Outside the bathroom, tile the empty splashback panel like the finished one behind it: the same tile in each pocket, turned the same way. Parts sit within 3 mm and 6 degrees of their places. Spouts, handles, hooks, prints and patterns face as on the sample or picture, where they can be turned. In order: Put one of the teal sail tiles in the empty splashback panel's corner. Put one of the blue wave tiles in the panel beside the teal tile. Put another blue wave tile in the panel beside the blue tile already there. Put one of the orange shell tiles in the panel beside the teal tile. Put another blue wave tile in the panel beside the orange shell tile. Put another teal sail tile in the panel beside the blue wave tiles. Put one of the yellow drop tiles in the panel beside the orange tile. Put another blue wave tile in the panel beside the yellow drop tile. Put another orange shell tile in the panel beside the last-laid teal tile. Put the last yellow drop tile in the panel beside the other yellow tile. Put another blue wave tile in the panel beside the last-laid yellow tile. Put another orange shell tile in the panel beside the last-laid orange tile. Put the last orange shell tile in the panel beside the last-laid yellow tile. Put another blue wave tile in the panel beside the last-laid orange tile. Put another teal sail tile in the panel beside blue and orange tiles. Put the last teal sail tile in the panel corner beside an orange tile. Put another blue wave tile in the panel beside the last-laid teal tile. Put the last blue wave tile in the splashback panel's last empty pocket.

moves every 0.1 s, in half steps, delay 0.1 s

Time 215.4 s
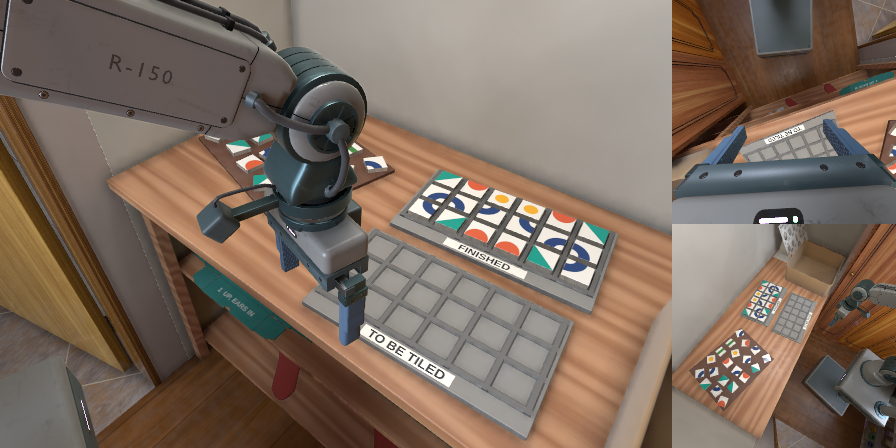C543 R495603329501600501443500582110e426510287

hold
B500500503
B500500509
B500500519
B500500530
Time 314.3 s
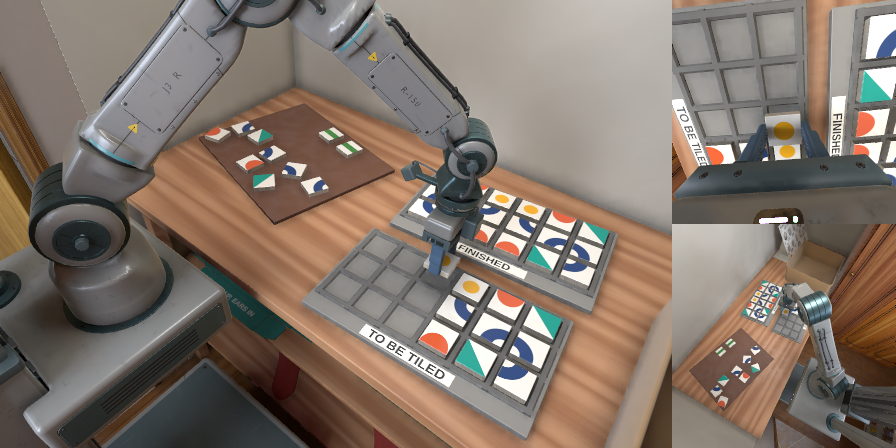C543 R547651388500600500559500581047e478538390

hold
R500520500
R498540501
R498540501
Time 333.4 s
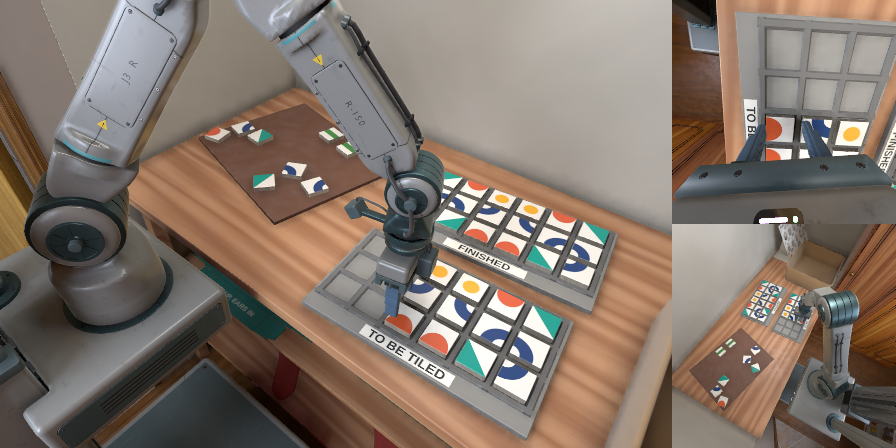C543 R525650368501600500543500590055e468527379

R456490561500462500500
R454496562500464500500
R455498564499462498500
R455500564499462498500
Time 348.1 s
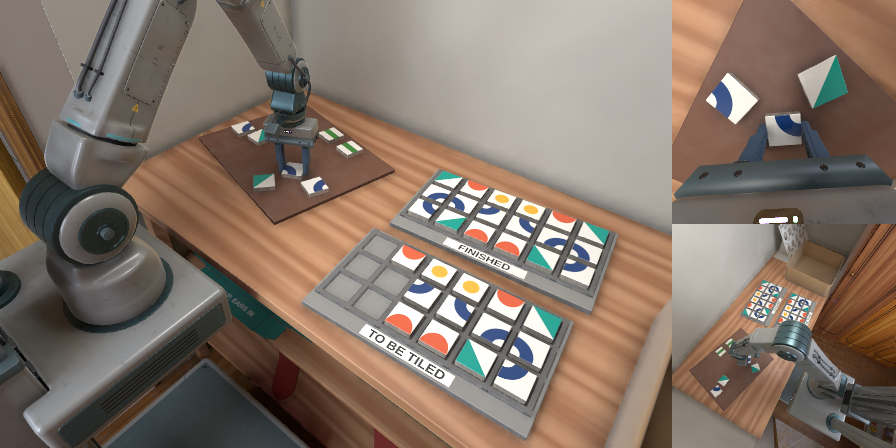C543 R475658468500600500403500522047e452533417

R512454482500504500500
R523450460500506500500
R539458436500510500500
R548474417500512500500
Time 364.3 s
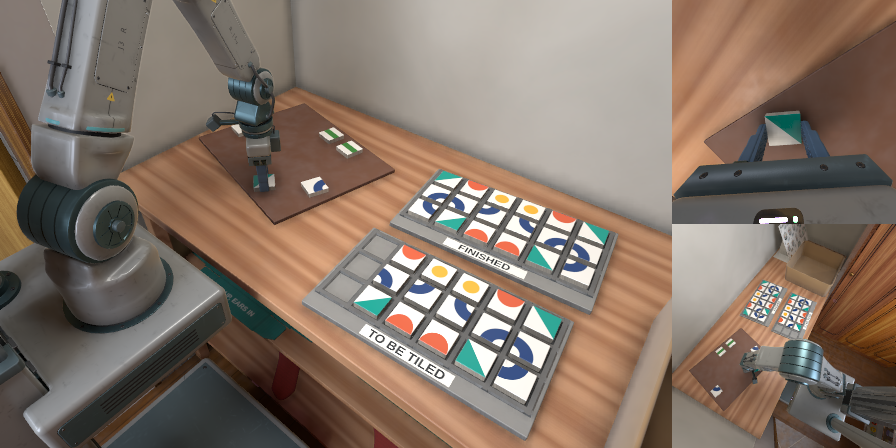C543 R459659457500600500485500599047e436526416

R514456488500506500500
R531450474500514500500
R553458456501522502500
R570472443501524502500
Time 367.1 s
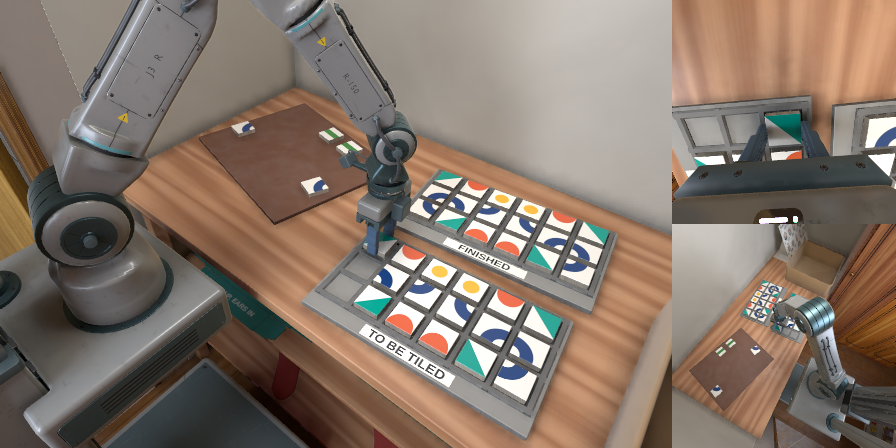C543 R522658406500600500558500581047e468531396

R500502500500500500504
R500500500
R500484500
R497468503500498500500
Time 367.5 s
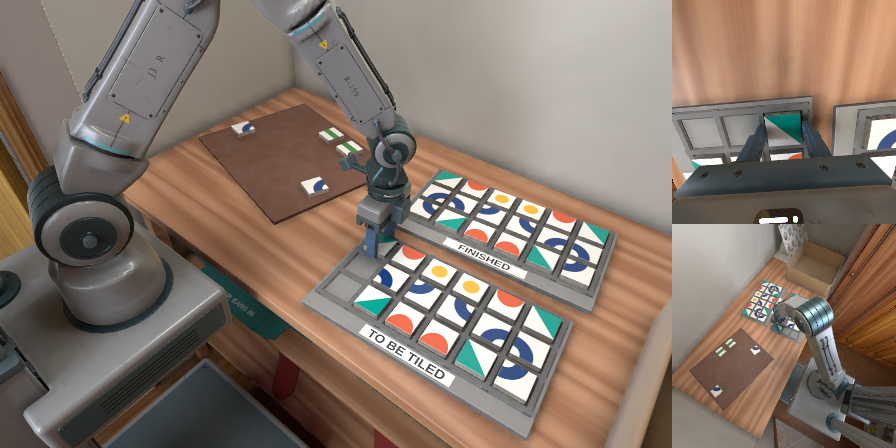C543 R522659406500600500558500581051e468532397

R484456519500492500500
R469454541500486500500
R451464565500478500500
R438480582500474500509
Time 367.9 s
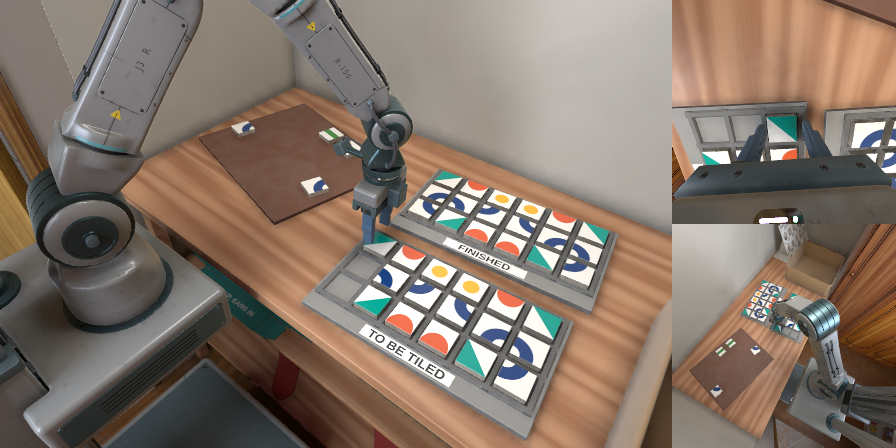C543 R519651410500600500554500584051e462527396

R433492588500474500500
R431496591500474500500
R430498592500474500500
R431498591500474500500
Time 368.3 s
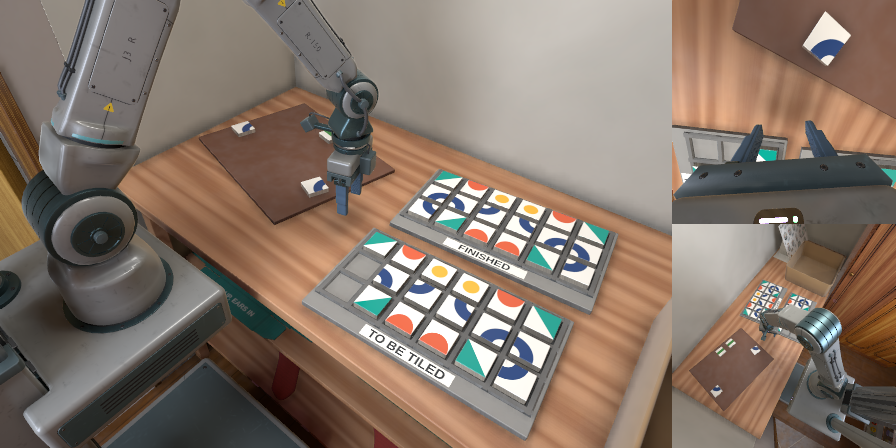C543 R503648431500600500535500594060e451524403

R431498591501474502500
R431498591501474502500
R431500591500474500500
R431500591500474500500
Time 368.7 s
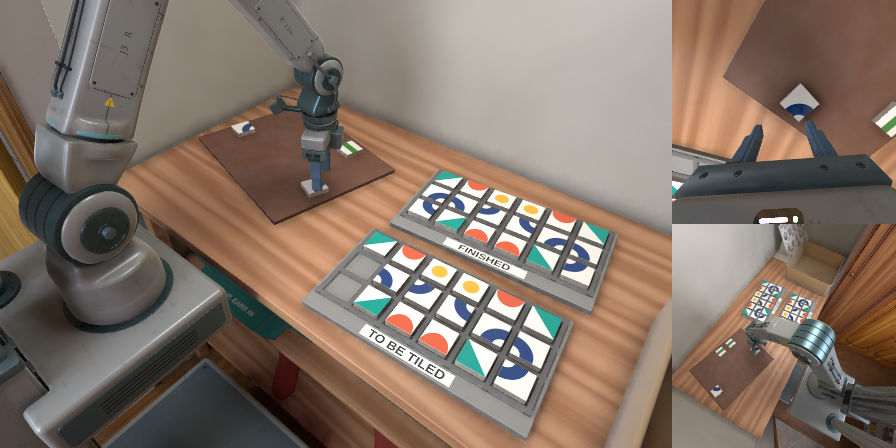C543 R490647447500600500519500598060e446524408

R431498591500472500500
R431498591500472500500
R431498591500474500500
R431500591501474502500
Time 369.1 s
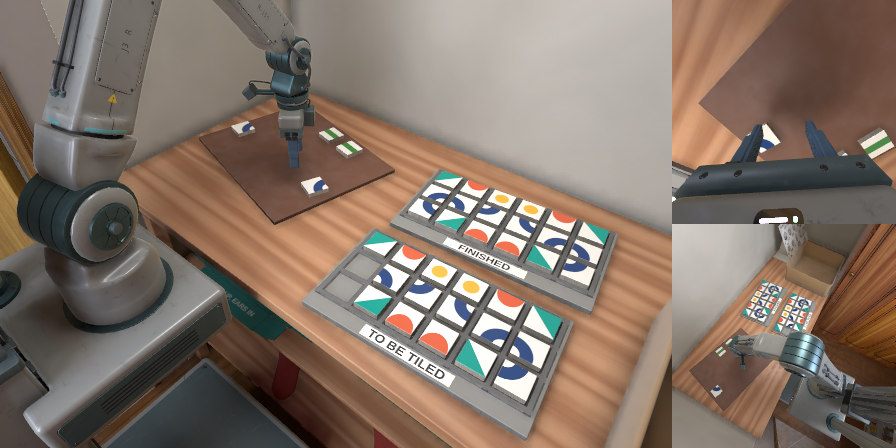C543 R475647467500600500499500600060e440527416

R431498591503474501500
R431498591502474499500
R431498591500474500500
R431500591500474500500
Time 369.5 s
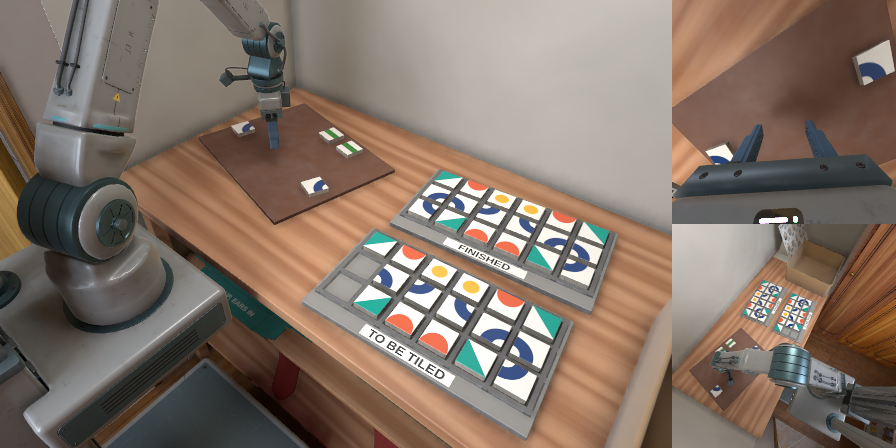C543 R459647488500600500478500597060e433533427

R431502591500474500500
R433502588500474500500
R438506580501472502500
R448510567503474501500
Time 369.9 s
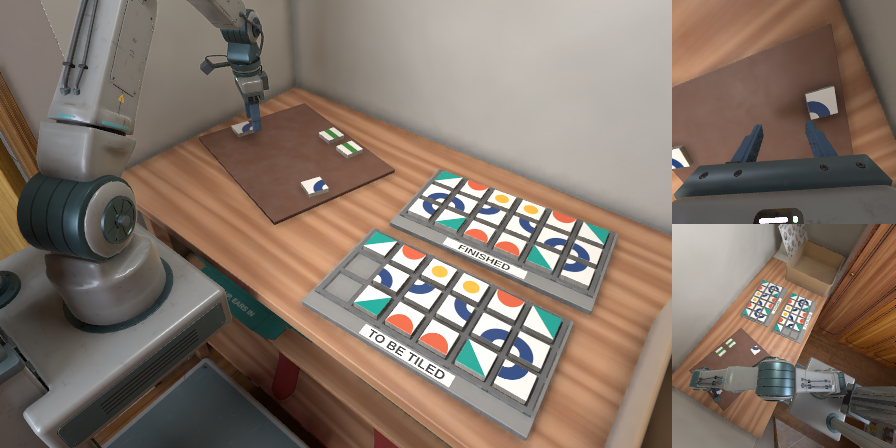C543 R446647505500600499462501592060e430539434

R465516547502478499500
R478518531500482500500
R490512513
hold
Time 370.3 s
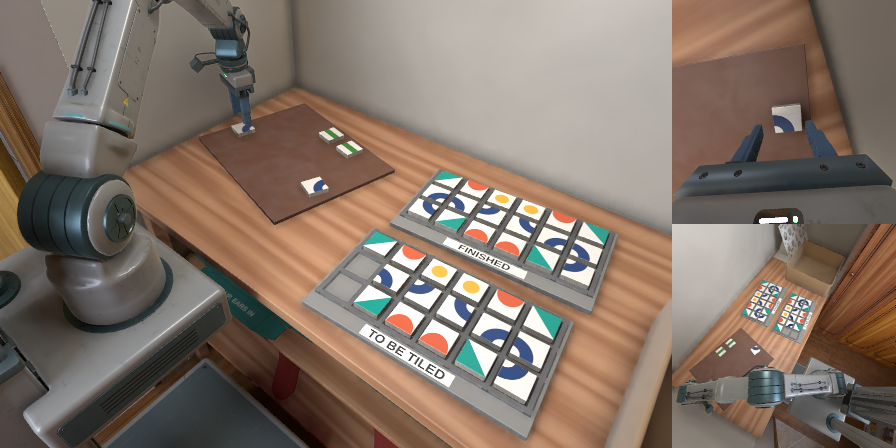C543 R437650515500600500447500585060e427547441

hold
hold
R501524502
R501544502
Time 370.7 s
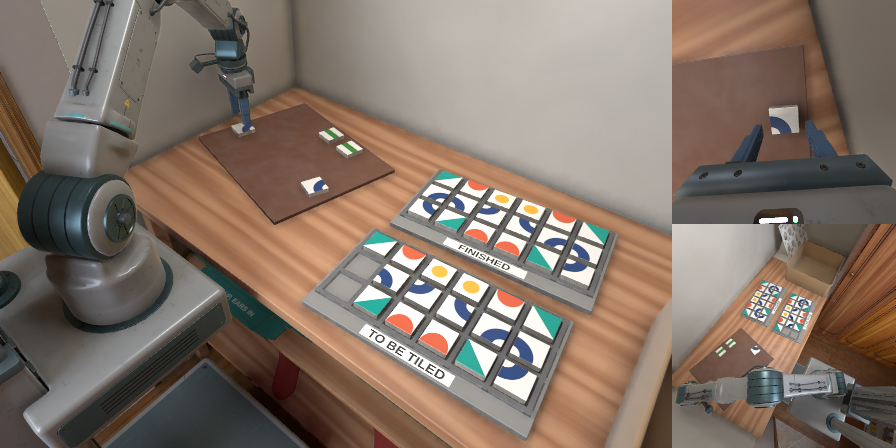C543 R437650516500600500446500584060e427547441

R500544500
R502526499
R501512497
R500506500
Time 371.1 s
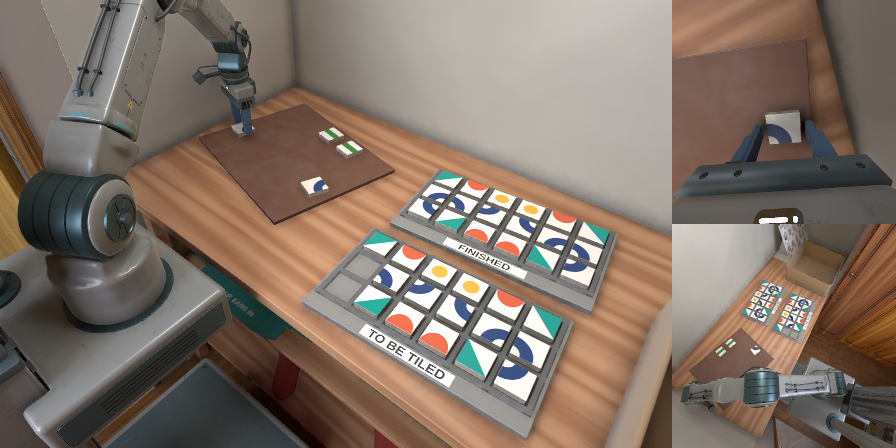C543 R437658516500600500446500584060e428551444

R500502500
hold
R500500500500500500460
R500500500500500500460
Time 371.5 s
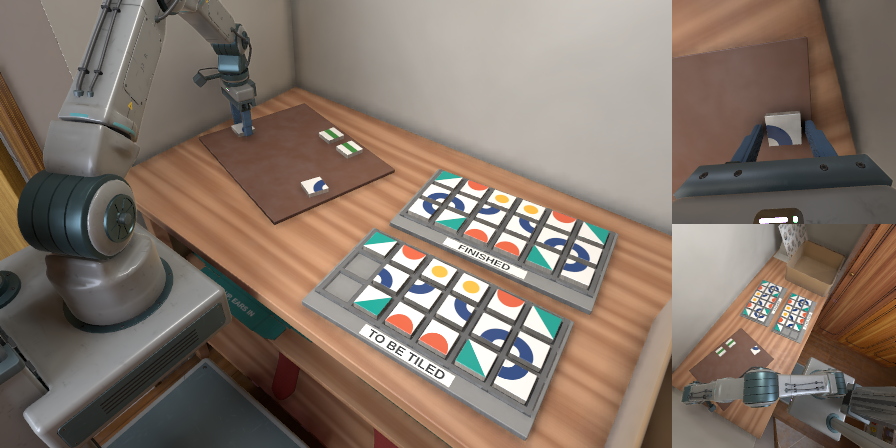C543 R437659516500600500446500584060e428551444

R500500500500500500460
R500500500500500500490
R500498500500500500490
R500486500500500500490
R503470497500502500500
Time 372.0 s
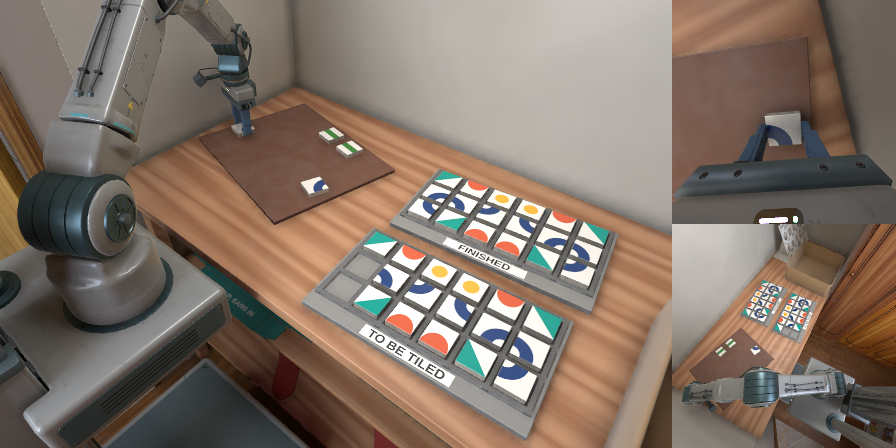C543 R437659516500600500446500584047e428551444

R512454482502508499500
R523448462500514500500
R539458436500520500500
R550474417500522500500
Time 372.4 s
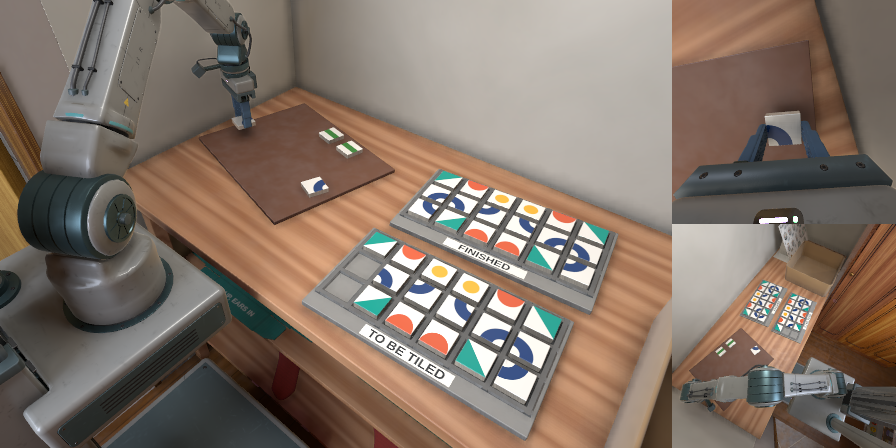C543 R439651512500600500451500587047e428545439

R557488407500524500500e525450444
R558494405498524501500
R556498405498524501500
R557498407500524500500
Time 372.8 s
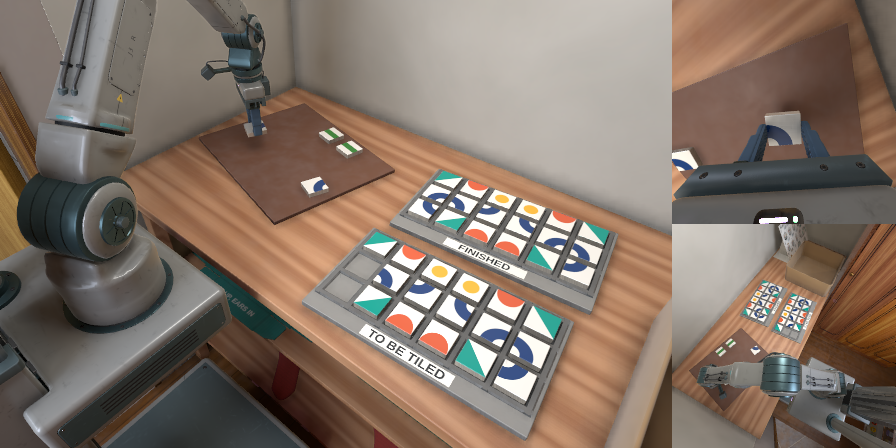C543 R451647494500600500466500594047e432534428

R557498407500524500500
R556498405500524500500
R556498405498526501500
R556498405498524501500
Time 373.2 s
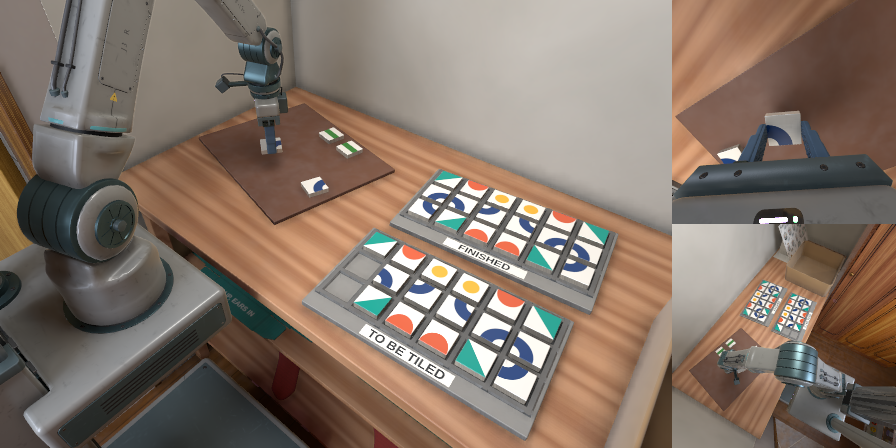C543 R463647474500600501483499599047e436527418

R559500407500524500500
R557500407499524498500
R556498405499524498500
R556498405498524501500
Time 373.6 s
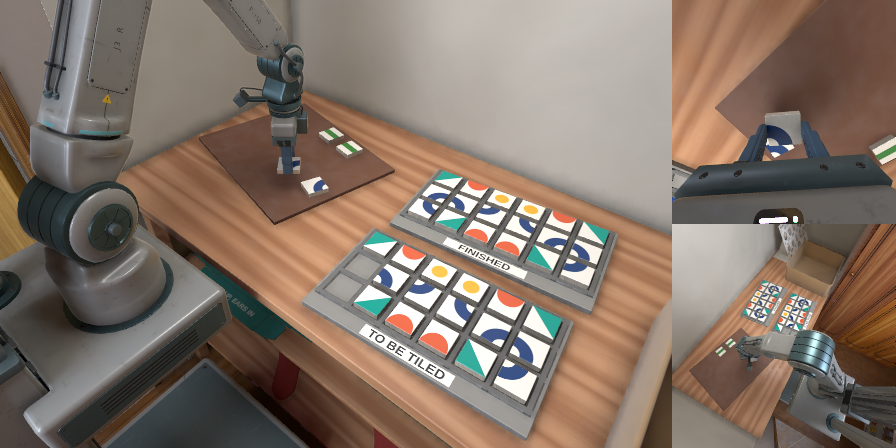C543 R475647455500600500501500600047e440523409

R557498407500524500500
R557500407500524500500
R556500405500524500500
R556500405500526500500
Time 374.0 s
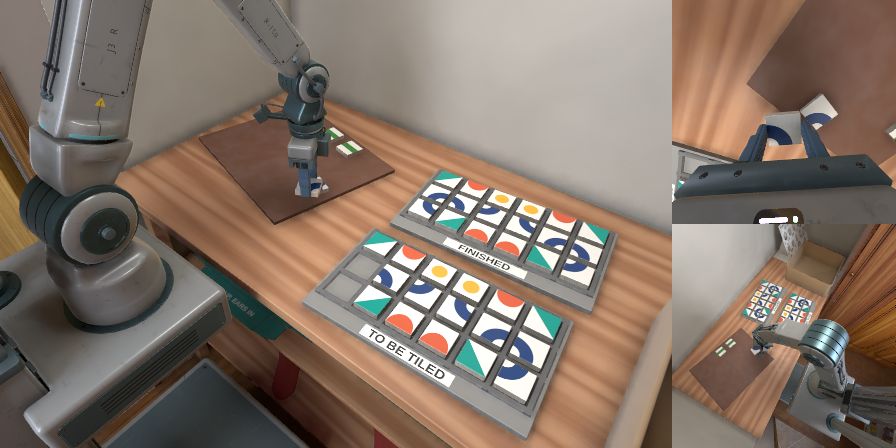C543 R487647435500600500519500598047e444520401

R557500407498526501500
R557500407498524501500
R557502407499524498500
R557502407499524498500
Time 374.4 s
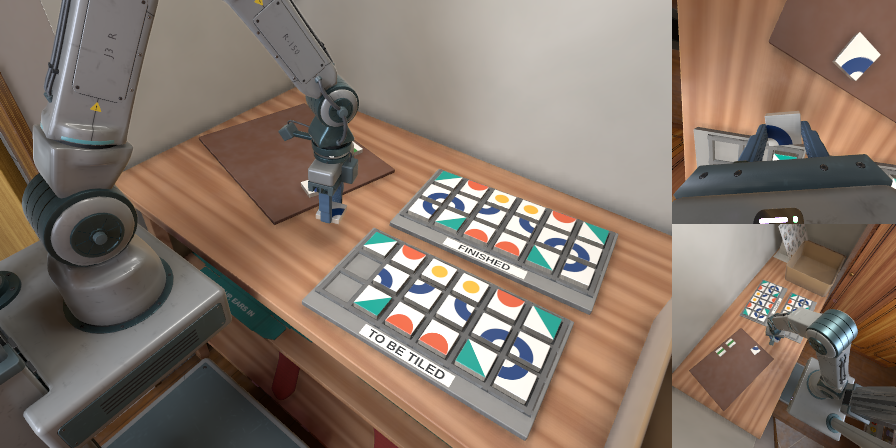C543 R500647415499600500536500593047e449520394

R550506417500524500500
R543510431500524500500
R529516449500520500500
R518518469500514500500
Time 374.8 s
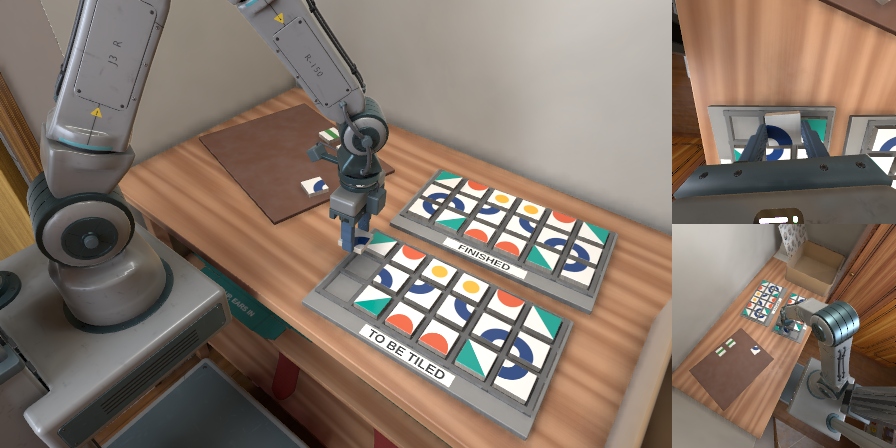C543 R511649396500600500554500584047e458522389

R510512487499508498500
R503504497
hold
hold
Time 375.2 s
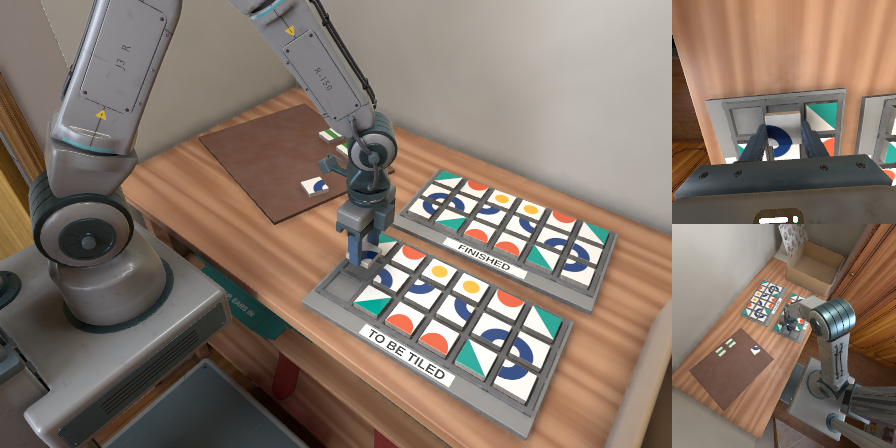C543 R513651394500600500558500581047e459523389

R500520500
R500538500
R500538500
R499526498
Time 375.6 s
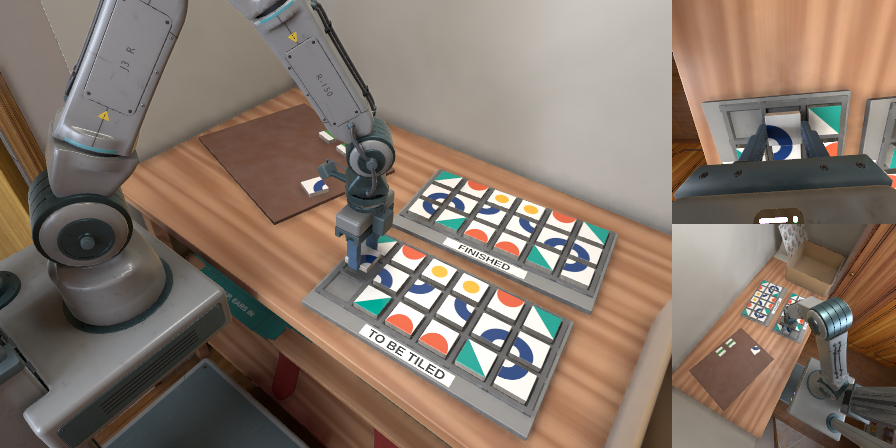C543 R513656394500600500558500581047e463526390

R498514501
R498506501500500500510
R500502500500500500504
R500498500
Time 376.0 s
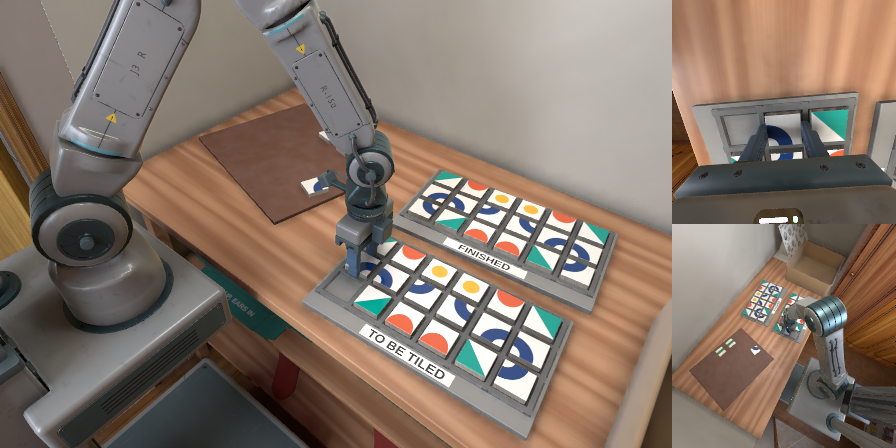C543 R513659394500600500558500581048e464527390

R500486500
R500470504500502500500
R489458522500506500500
R481454544500512500500
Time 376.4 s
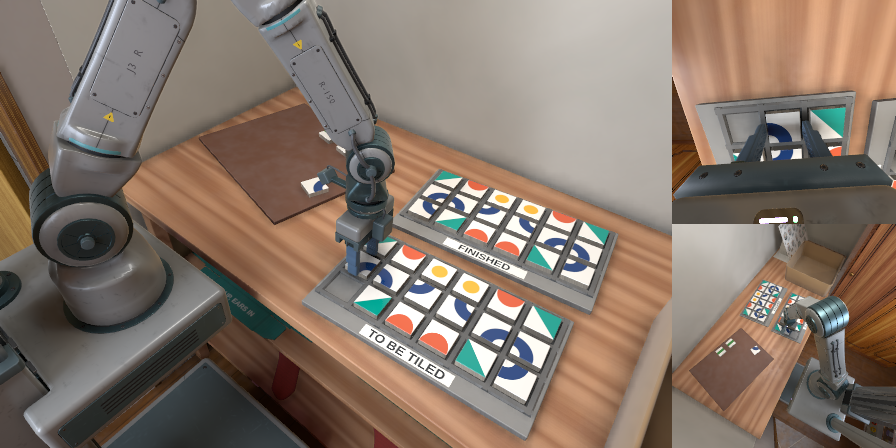C543 R513656394500600500559500581051e462525390

R470462573498516501500
R463476593498520501509
R460490603500520500500
R458496602500520500500
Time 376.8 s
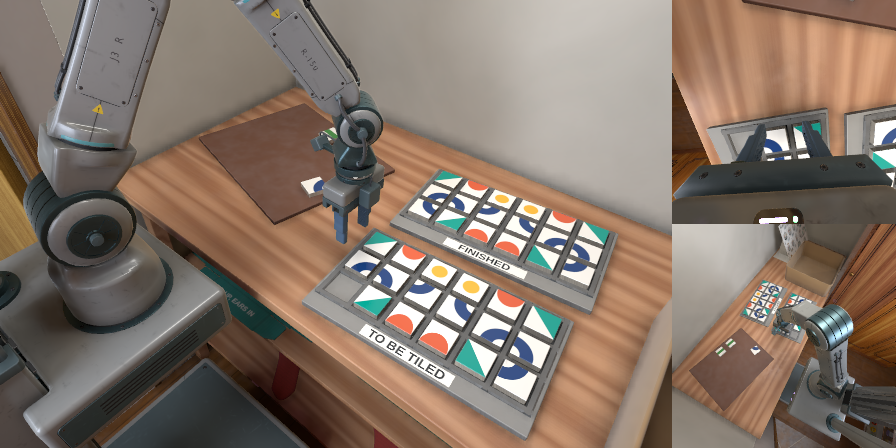C543 R506648410500600500569500573060e451522397

R458496602500520500500
R456498604500522500500
R458500604502522499500
R459502601502520499500
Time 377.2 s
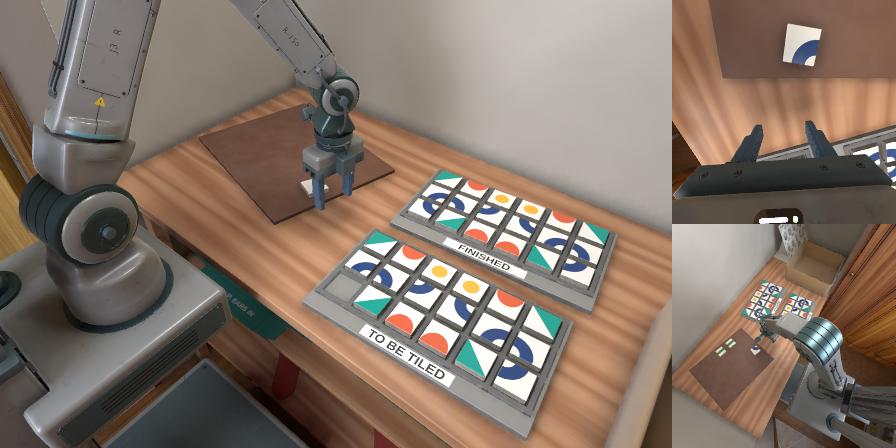C543 R498647429500600500578500563060e445523405

R462504591500520500500
R467510576500520500500
R477514555500518500500e492514529
R488516533502514499500
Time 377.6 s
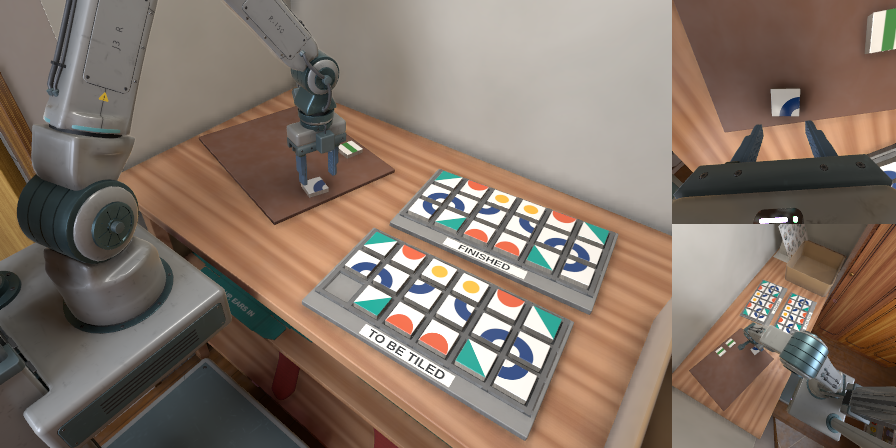C543 R489648449500600500586500551060e440526415

R495512515
hold
R500500500500500500500
hold
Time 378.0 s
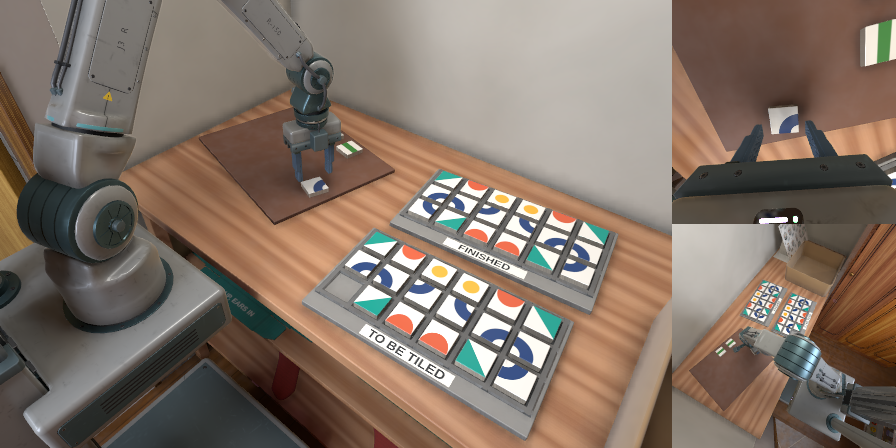C543 R488651453500600500589500545060e440528417

hold
R500522500
R500542500
R500542500
R500528500
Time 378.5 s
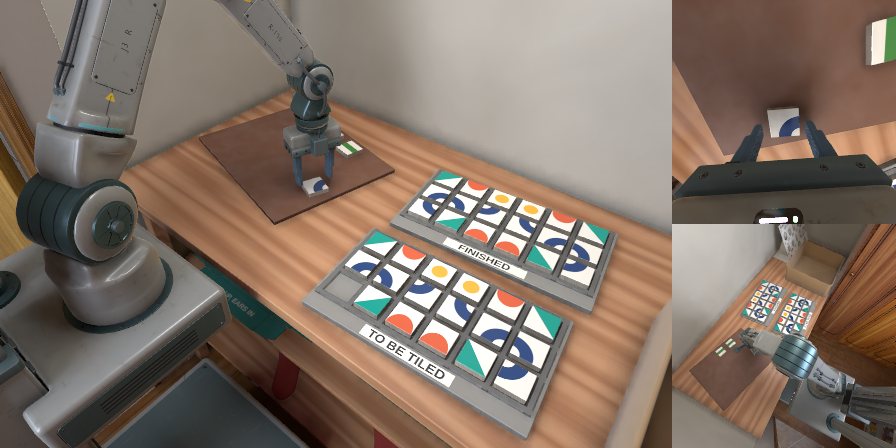C543 R488655453500600500589500545060e441530419

R500514500
hold
R500502500
R500500500500500500460
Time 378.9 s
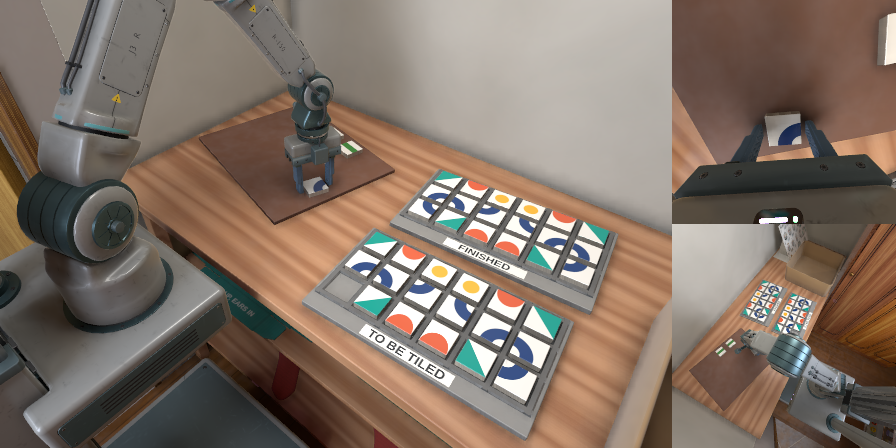C543 R488659453500600500589500545060e443532421

R500500500500500500460
R500500500500500500460
R500500500500500500490
R500498500500500500490
R500486500500500500490
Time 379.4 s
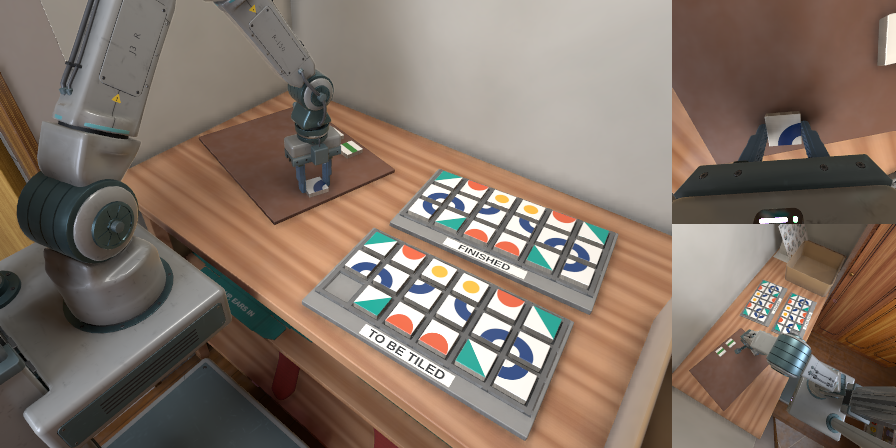C543 R488659453500600500589500545047e443532421

R500470496
R504454479500494500500
R510448457500490500500
R516458429500486500500
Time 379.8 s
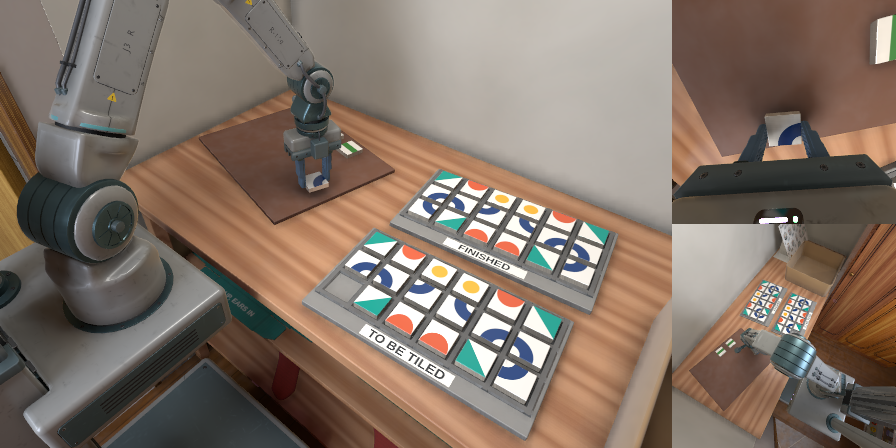C543 R488654452500600500589500546047e441529418

R520474405501484502500
R521488394499482503500
R523496393498482501500
R524500395500482500500
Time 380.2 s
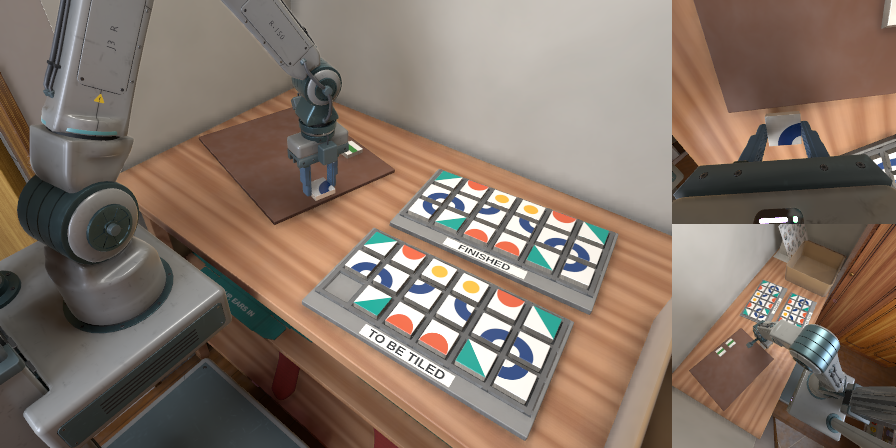C543 R492647434500600500583500556047e442522406

R523498393500482500500
R523498393500482500500
R523500393500482500500
R523500393498482501500
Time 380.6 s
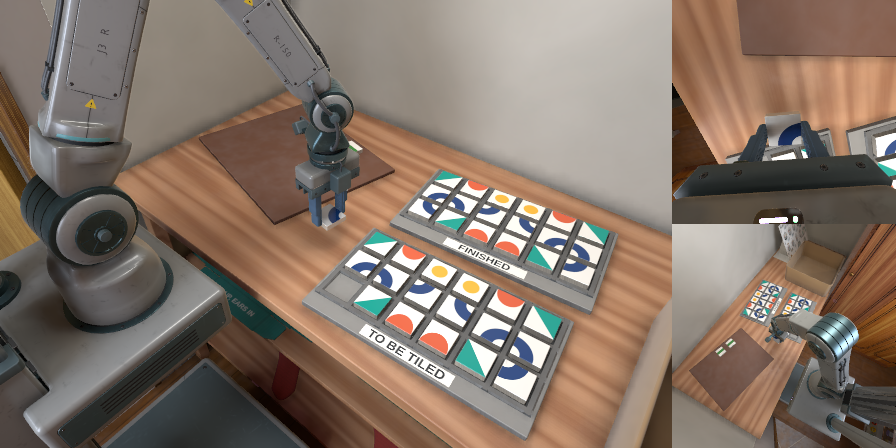C543 R498647408500600501573500568047e447519392

R522502396498482501500
R520506405500482500500
R517510420500484500500
R511516443500486500500
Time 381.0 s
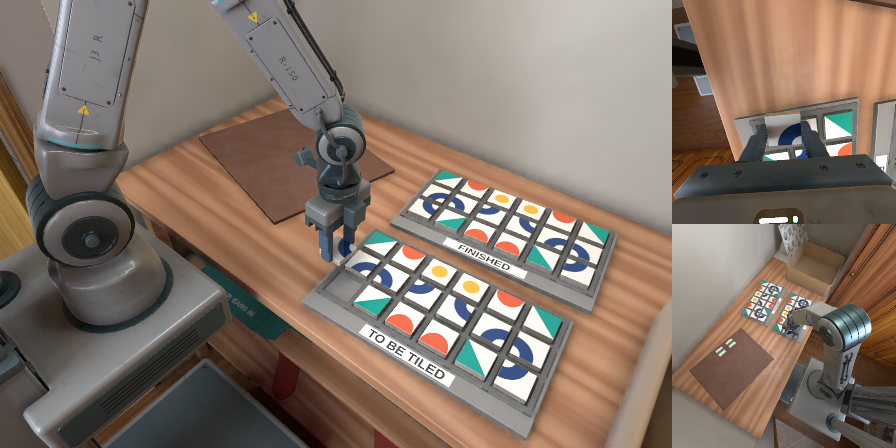C543 R502648390500600500565500576047e451518385

R508518466500488500500
R505512485
hold
hold
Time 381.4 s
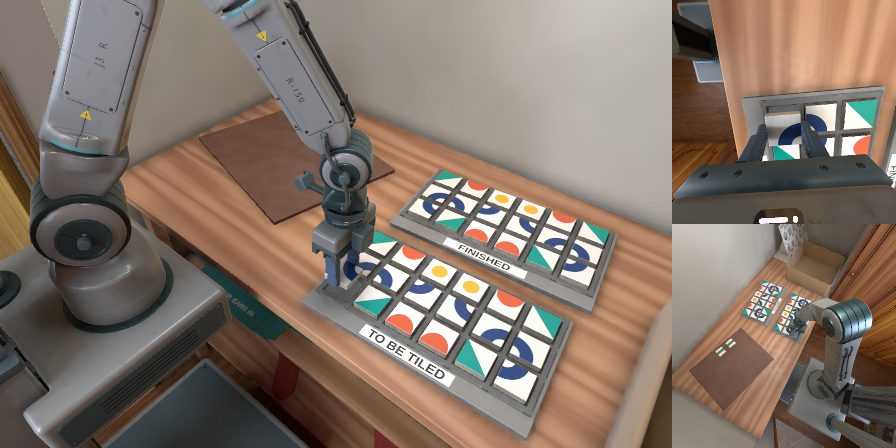C543 R504651381500600501559500581047e455520382

hold
R497520499
R497536499
R500538500
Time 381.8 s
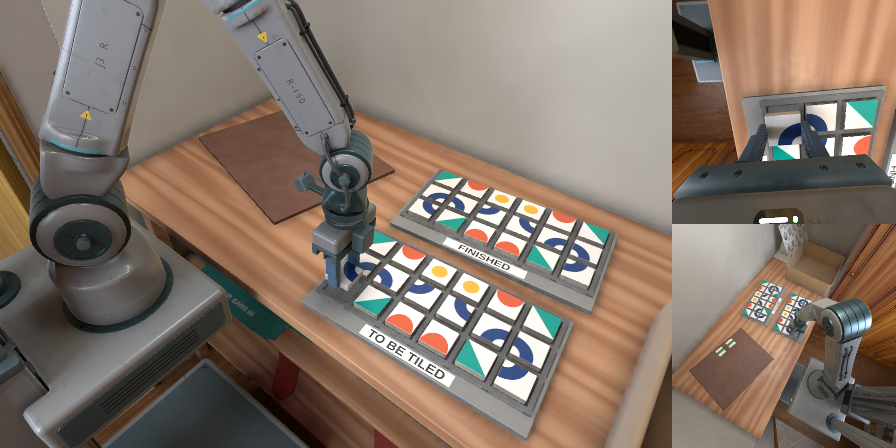C543 R504654381500600500559500581047e458521383

R501526502
R500514500
R500506500500500500510
R500500500500500500504
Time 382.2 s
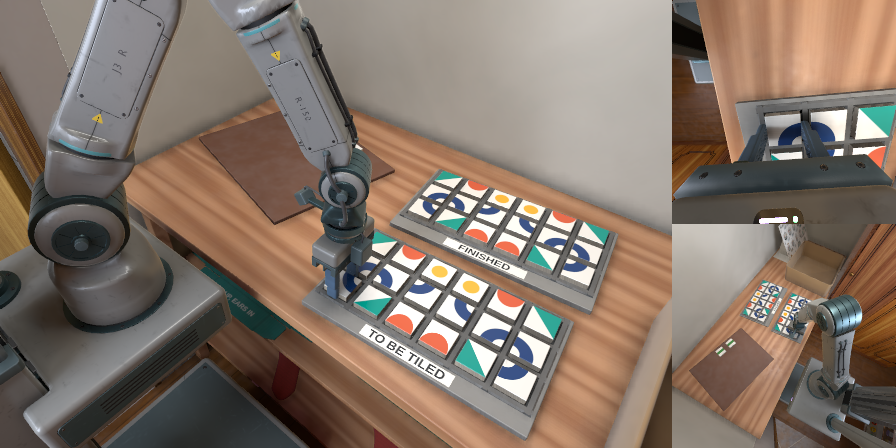C543 R504658381500600500559500581047e462523383

R500498500
R500488500
R500472500
R500450500
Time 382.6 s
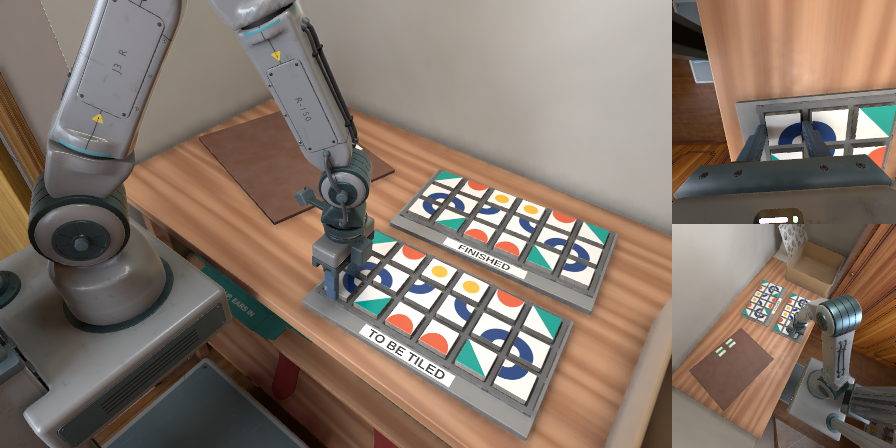C543 R504657381500600500559500581051e459522383

R498432501
R496414500
R493404499500500500540
R490408497500500500540
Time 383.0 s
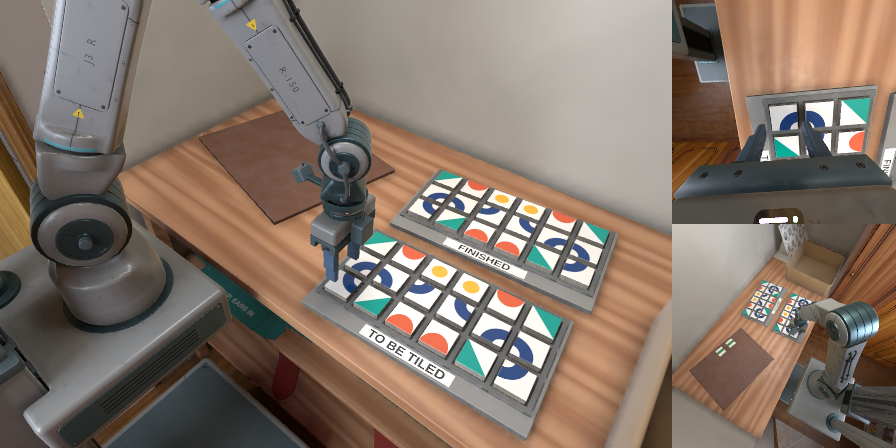C543 R503644381500600500559500581051e449517381

R488418498498500501540
R490436497498500501519
R493454499
R497476499
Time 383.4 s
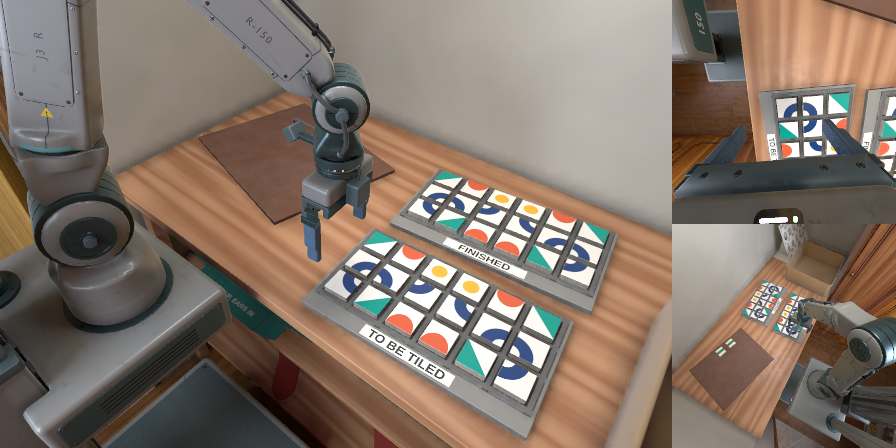C543 R501627381500600500558500581110e435511374

hold
R500500500
hold
hold
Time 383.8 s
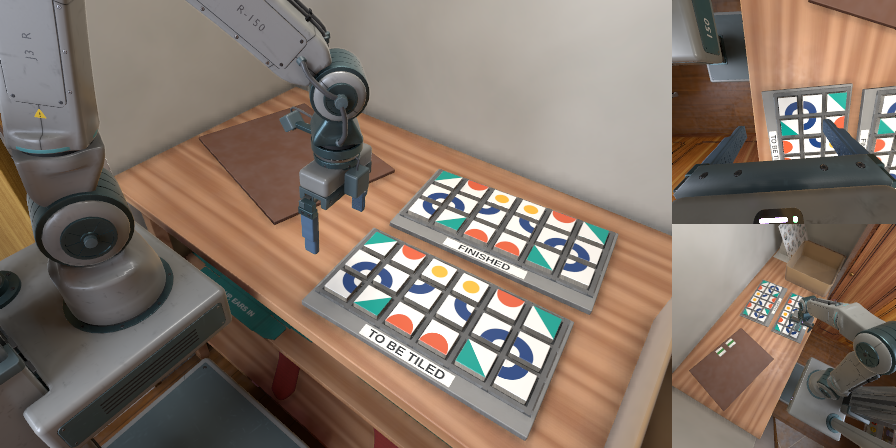C543 R501624380500600500558500581110e432511373

hold
hold
hold
hold
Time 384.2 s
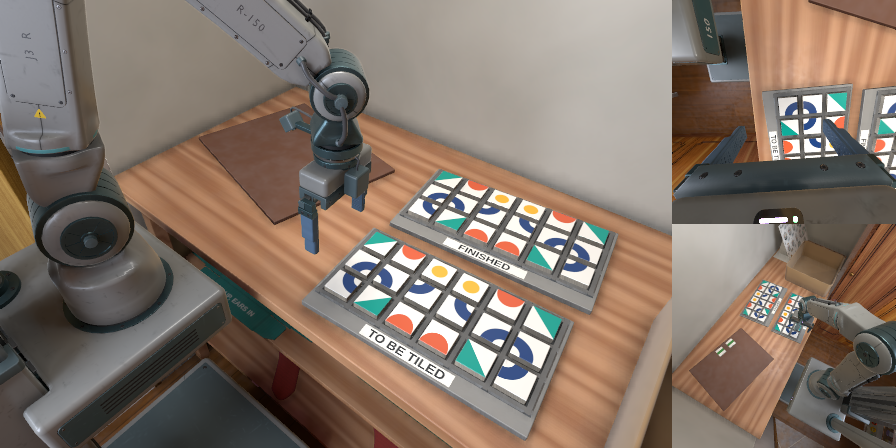C543 R501624380500600500558500581110e432511373

hold
hold
hold
hold
